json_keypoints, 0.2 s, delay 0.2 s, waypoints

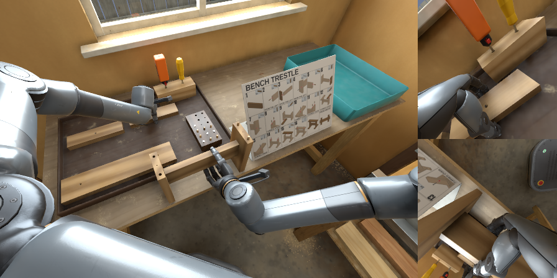R 442 100 944, 74 67 -1, 0 -1 -100, 63, tips 17 5 124, 27 84 125, 6 85 125, -16 85 121. L 635 440 862, 1 0 -100, -77 -64 -1, 68, tips 17 -5 124, 27 -88 125, 6 -89 125, -16 -90 121. Base. Camera 120 21 1499, 57 17 -80, 29 -96 0
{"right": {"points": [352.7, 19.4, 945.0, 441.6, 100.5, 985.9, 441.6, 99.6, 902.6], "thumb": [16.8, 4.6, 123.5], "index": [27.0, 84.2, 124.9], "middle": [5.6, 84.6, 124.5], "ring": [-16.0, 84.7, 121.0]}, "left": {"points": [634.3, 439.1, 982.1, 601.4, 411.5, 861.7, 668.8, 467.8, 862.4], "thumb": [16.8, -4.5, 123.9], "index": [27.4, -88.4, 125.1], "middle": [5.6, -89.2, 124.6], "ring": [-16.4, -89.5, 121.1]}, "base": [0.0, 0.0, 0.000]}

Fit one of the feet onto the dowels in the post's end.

{"right": {"points": [352.1, 18.0, 940.5, 441.4, 98.8, 973.1, 440.9, 98.0, 904.7], "thumb": [22.4, 56.1, 110.3], "index": [28.0, 61.1, 121.6], "middle": [3.6, 70.9, 122.4], "ring": [-20.0, 79.3, 120.7]}, "left": {"points": [635.5, 439.3, 980.3, 602.3, 412.0, 860.0, 669.4, 467.9, 860.6], "thumb": [16.9, -4.5, 123.9], "index": [27.2, -88.6, 125.0], "middle": [5.6, -88.6, 124.6], "ring": [-16.9, -89.5, 121.2]}, "base": [0.0, 0.0, -0.001]}
